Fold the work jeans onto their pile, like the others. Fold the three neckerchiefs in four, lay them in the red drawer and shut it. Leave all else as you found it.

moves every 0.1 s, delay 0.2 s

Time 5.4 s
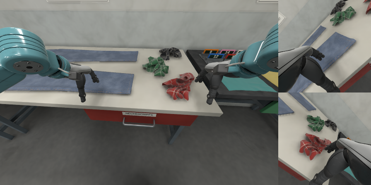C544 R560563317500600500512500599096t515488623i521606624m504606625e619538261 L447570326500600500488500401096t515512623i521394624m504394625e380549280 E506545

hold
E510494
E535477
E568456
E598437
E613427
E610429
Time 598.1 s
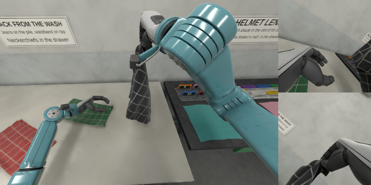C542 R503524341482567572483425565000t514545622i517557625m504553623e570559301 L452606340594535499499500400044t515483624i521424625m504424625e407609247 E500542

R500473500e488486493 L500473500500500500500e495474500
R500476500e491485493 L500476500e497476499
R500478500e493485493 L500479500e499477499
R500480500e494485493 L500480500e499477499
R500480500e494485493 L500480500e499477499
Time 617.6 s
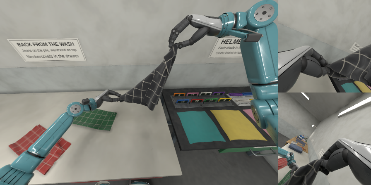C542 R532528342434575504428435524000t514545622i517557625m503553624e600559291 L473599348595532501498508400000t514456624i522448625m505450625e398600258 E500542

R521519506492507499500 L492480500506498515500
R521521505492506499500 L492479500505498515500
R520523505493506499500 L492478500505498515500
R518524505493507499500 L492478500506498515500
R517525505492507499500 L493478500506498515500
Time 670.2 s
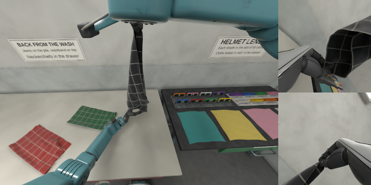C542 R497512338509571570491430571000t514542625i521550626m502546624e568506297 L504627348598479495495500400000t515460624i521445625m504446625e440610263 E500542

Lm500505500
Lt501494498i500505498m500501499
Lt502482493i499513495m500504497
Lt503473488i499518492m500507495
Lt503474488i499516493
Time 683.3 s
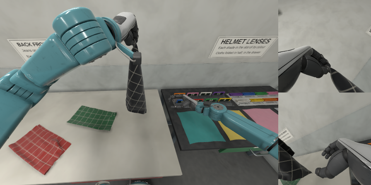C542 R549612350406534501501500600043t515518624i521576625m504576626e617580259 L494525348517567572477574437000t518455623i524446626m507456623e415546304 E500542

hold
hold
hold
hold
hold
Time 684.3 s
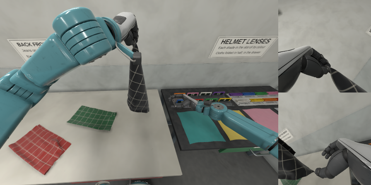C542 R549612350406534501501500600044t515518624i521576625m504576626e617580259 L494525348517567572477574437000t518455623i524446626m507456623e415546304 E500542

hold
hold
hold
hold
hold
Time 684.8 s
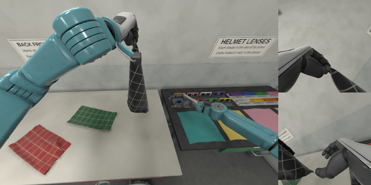C542 R549612350406534501501500600044t515518624i521576625m504576626e617580259 L494525348517567572477574437000t518455623i524446626m507456623e415546304 E500542

hold
hold
hold
hold
hold
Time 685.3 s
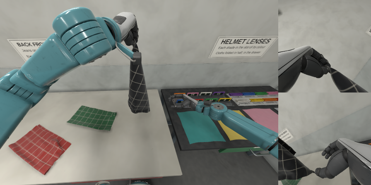C542 R549612350406534501501500600044t515518624i521576625m504576626e617580259 L494525348517567572477574437000t518455623i524446626m507456623e415546304 E500542

hold
hold
hold
hold
hold
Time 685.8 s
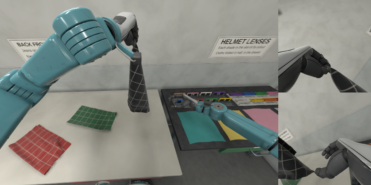C542 R549612350406534501501500600044t515518624i521576625m504576626e617580259 L494525348517567572477574437000t518455623i524446626m507456623e415546304 E500542

hold
hold
hold
hold
hold
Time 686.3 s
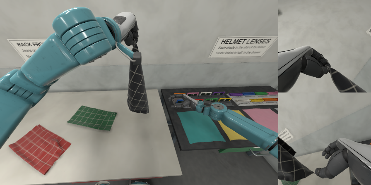C542 R549612350406534501501500600044t515518624i521576625m504576626e617580259 L494525348517567572477574437000t518455623i524446626m507456623e415546304 E500542

hold
hold
hold
hold
hold
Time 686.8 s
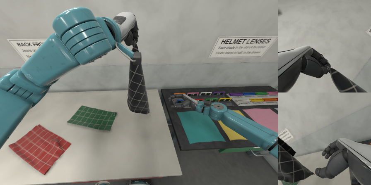C542 R549612350406534501501500600044t515518624i521576625m504576626e617580259 L494525348517567572477574437000t518455623i524446626m507456623e415546304 E500542

hold
hold
hold
hold
hold
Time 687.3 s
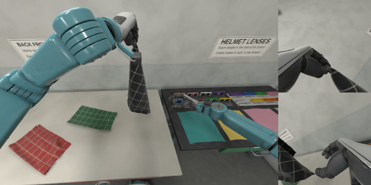C542 R549612350406534501501500600044t515518624i521576625m504576626e617580259 L494525348517567572477574437000t518455623i524446626m507456623e415546304 E500542

hold
hold
hold
hold
hold
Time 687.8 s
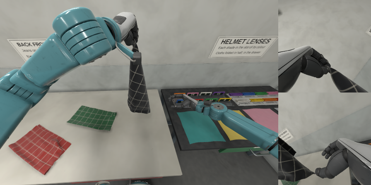C542 R549612350406534501501500600044t515518624i521576625m504576626e617580259 L494525348517567572477574437000t518455623i524446626m507456623e415546304 E500542

hold
hold
hold
hold
hold
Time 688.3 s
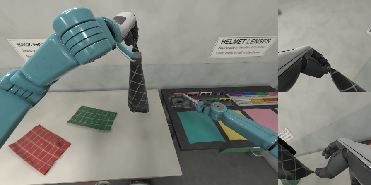C542 R549612350406534501501500600044t515518624i521576625m504576626e617580259 L494525348517567572477574437000t518455623i524446626m507456623e415546304 E500542

hold
hold
hold
R499500499 L500500500500504500500
R498499499 L499500499500508500500
R497499500 L498500499500511499500
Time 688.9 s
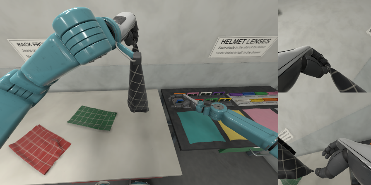C542 R549612350406534501501500600044t515518624i521576625m504576626e617580259 L494525348518567572476574437000t518455623i524446626m507456623e414546304 E500542

R496499500 L498500499500513499500
R495499500 L498500499499514499500e478504490
R495499500 L498500498499515499500
R495499500 L498500498499515499500
R495499499 L498500499500515500500t501477488
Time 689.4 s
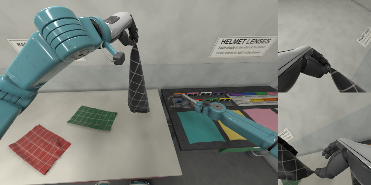C542 R548611350406534501501500600044t515518624i521576625m504576626e617580259 L494525348533567566464574443000t518455622i524446626m507456623e407549300 E500542

R496499500 L499500499500515500500
R496499500 L499500499499515499500
R496499500 L498500499499514499500
R496499500 L498500499499514499500
R495499500 L498500499499515499500
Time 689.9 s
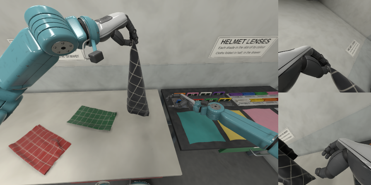C542 R545611349406534501501500600044t515518624i521576625m504576626e617580260 L494525346550568554451574453000t518455622i524446626m507456623e398550295 E500542

R495499499 L499500500499515499500
R495499499 L499500500500515499500
R496499500 L499500500500515499500
R496499500 L499500499499514500500
R496499500 L499500499499514500500
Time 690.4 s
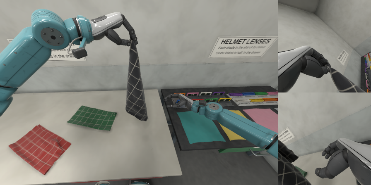C542 R543610349406534501501500600044t515518624i521576625m504576626e617579261 L493525345564567537441574469000t518455622i524446625m507456623e394549293 E500542

R496499500 L499500499499515499500
R496499500 L500500499499515499500
R496499500 L500500499500514499500
R496498500 L500500499500513499500
R497499499 L500500499500510500500
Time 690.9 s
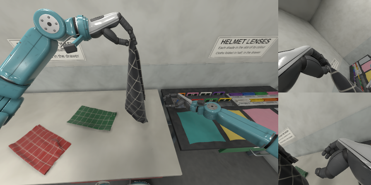C542 R540610349406534501501500600044t515518624i521576625m504576626e616579261 L493525344572567519435574484000t519455622i524446626m507456623e399553296 E500542

R498500499 L500500500500507500500
R499500500 L500500500500504500500
L500500500
hold
hold
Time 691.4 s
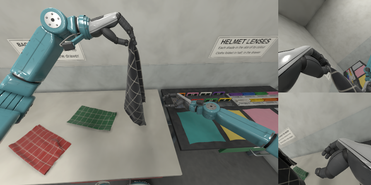C542 R539609349406534501501500600044t515518624i521576625m504576626e616579262 L493525344574566510434575491000t519455622i524446626m507456623e403555298 E500542

hold
hold
hold
hold
hold
hold
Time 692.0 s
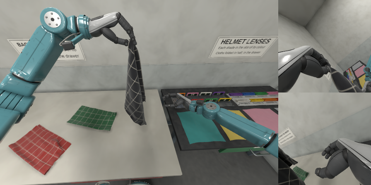C542 R539609349406534501501500600044t515518624i521576625m504576626e616579262 L493525344574566510434575491000t519455622i524446626m507456623e403555298 E500542

hold
hold
hold
hold
hold
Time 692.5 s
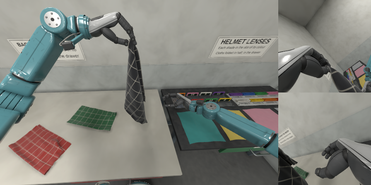C542 R539609349406534501501500600044t515518624i521576625m504576626e616579262 L493525344574566510434575491000t519455622i524446626m507456623e403555298 E500542

hold
hold
hold
hold
hold
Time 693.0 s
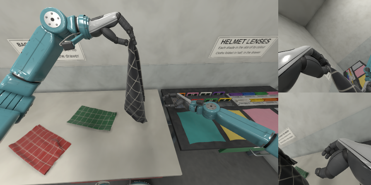C542 R539609349406534501501500600044t515518624i521576625m504576626e616579262 L493525344574566510434575491000t519455622i524446626m507456623e403555298 E500542

hold
hold
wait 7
R494497501500499501500i500499500
R487493502m500499500
R480490504t500504500i500497500m500498500
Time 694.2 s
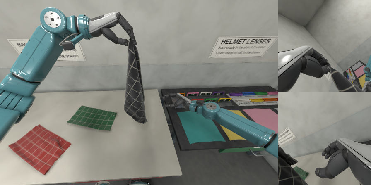C542 R539609349406534501501500600044t515518624i521576625m504576626e616579262 L493525344574566510434575491000t519455622i524446626m507456623e403555298 E500542

R477488505500500501500t500502500i500498500
R477488505500499502500t500505499i500497499m500498499
R478489504t500501500i500499500m500498500
R479491504499499501500t500502500i500498500m500498500
R480491504t500500501
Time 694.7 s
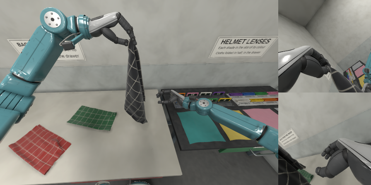C542 R529604351405532500500500600037t515521624i521573625m504574625e614577268 L493525344574566510434575491000t519455622i524446626m507456623e403555298 E500542

R481493504500499501500t500504500i500497500m500498500
R482494503500499502500t500501500i500499500m500499500
R484497502
R486498501500500501500t500499500i500501500
R488499501
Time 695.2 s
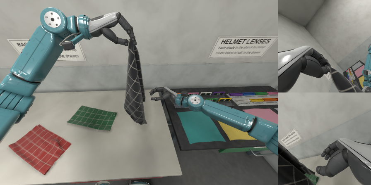C542 R518600353404530498498501600033t515523624i521571625m504571625e610574275 L493525344574566510434575491000t519455622i524446626m507456623e403555298 E500542

R488500501
R488500501
R489501501
R489501501
R489502500
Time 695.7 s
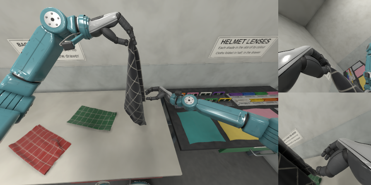C542 R512599354404529498498500600034t515523624i521571625m504571625e607572279 L493525344574566510434575491000t519455622i524446626m507456623e403555298 E500542

R490502500
R491502500
R492503499
R494504499
R495505499
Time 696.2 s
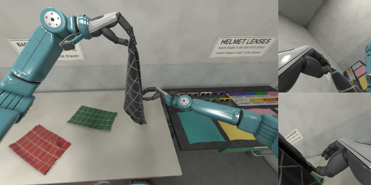C542 R507600354404529498498500600034t515523624i521571625m504571625e604571283 L493525344574566510434575491000t519455622i524446626m507456623e403555298 E500542

R496505499
R497504499
R498503499
hold
R500501500
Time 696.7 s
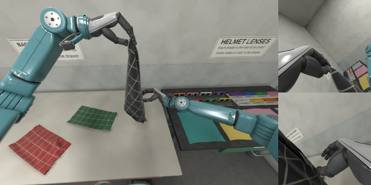C542 R504603353404529498498500600034t515523624i521571625m504571625e603572284 L493525344574566510434575491000t519455622i524446626m507456623e403555298 E500542

hold
hold
hold
hold
hold
hold
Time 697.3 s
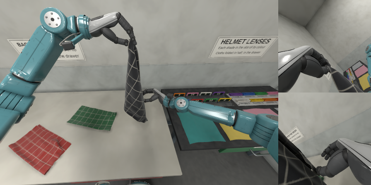C542 R504603353404529498498500600034t515523624i521571625m504571625e602572284 L493525344574566510434575491000t519455622i524446626m507456623e403555298 E500542

hold
hold
hold
hold
hold
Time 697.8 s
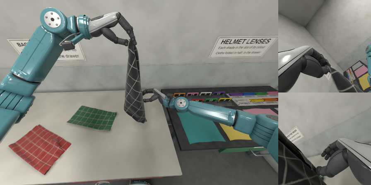C542 R504603353404529498498500600034t515523624i521571625m504571625e602572284 L493525344574566510434575491000t519455622i524446626m507456623e403555298 E500542

hold
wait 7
R503499501
R507498501
R511497501
R512497500
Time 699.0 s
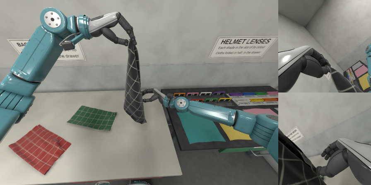C542 R505603354404529498498500600034t515523624i521571625m504571625e603573283 L493525344574566510434575491000t519455622i524446626m507456623e403555298 E500542

R512496499501500500500
R512496498
R511497496
R509497495
R507497495
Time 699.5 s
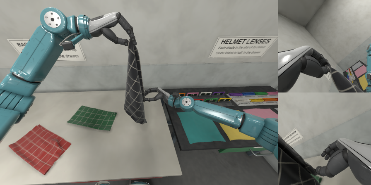C542 R511601353404529498498500600034t515523624i521571625m504571625e607573279 L493525344574566510434575491000t519455622i524446626m507456623e403555298 E500542

R505498496
R503499498
hold
hold
hold
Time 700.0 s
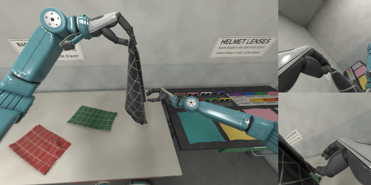C542 R514600351404529498498500600034t515523624i521571625m504571625e609573277 L493525344574566510434575491000t519455622i524446626m507456623e403555298 E500542

hold
hold
hold
hold
hold
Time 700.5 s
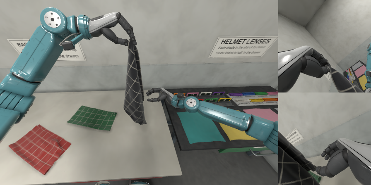C542 R514600351404529498498500600034t515523624i521571625m504571625e609573277 L493525344574566510434575491000t519455622i524446626m507456623e403555298 E500542

hold
hold
hold
hold
hold
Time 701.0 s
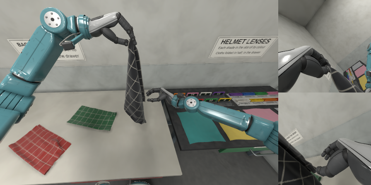C542 R514600351404529498498500600034t515523624i521571625m504571625e609573277 L493525344574566510434575491000t519455622i524446626m507456623e403555298 E500542

hold
hold
hold
hold
hold
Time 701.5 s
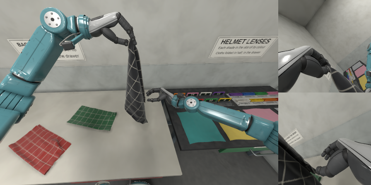C542 R514600351404529498498500600034t515523624i521571625m504571625e609573277 L493525344574566510434575491000t519455622i524446626m507456623e403555298 E500542

hold
hold
hold
hold
hold
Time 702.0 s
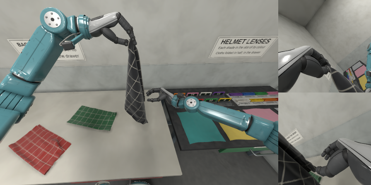C542 R514600351404529498498500600034t515523624i521571625m504571625e609573277 L493525344574566510434575491000t519455622i524446626m507456623e403555298 E500542

hold
hold
hold
hold
hold
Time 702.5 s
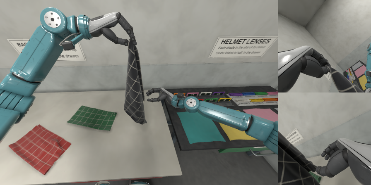C542 R514600351404529498498500600034t515523624i521571625m504571625e609573277 L493525344574566510434575491000t519455622i524446626m507456623e403555298 E500542

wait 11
R499500497
R498500494t500501500i500498500m500498500
R496500492t500504500
R495501492499501500500t500502500i500499500
R494501495t500503500i500498500m500498500
R494501498t500499500i500499500m500499500
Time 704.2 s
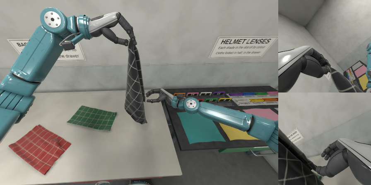C542 R513600349404529499498500600030t515525624i521570625m504570625e610570278 L493525344574566510434575491000t519455622i524446626m507456623e403555298 E500542

R493502500
R492502501m500501500
R491502501
R491501501
R491502502
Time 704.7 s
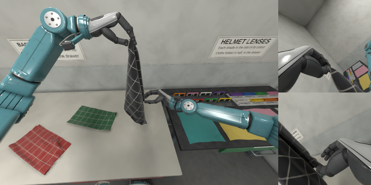C542 R509601348404529499499500600030t515524624i521569625m504569625e608568281 L493525344574566510434575491000t519455622i524446626m507456623e403555298 E500542

R492502502
R492502501
R494501501
hold
hold
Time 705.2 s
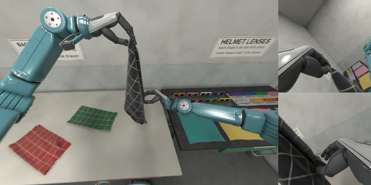C542 R505602349404529499499500600030t515524624i521569625m504570625e606568283 L493525344574566510434575491000t519455622i524446626m507456623e403555298 E500542

hold
hold
hold
hold
hold
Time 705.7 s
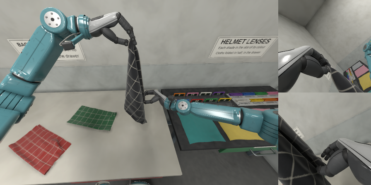C542 R504602349404529499499500600030t515524624i521569625m504570625e605567284 L493525344574566510434575491000t519455622i524446626m507456623e403555298 E500542

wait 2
Rt500501500m500499500
Rt500502500i500499500
R500500499t501512498i500493499m500496499
Rt500504500i500496500m500495500
Rt500503500i500496500m500495500
Rt499500501i500497501m500496500
R500499499500499500500t500502500i500496500m500495500
